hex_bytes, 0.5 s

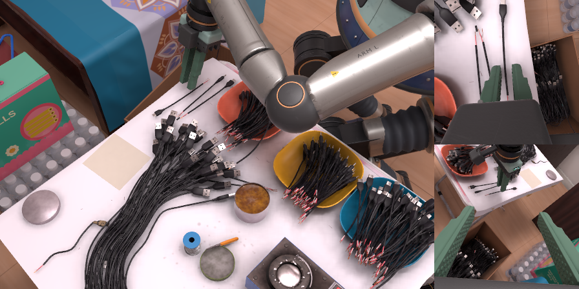R -39 531 893, -10 49 -87, -93 -35 -9, 80. L -68 716 641, -24 95 -20, -68 -2 73, 13. Camera 756, -1 83 56, 100 1 0

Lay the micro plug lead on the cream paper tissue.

8008008008008008000008077F484681880F825D73
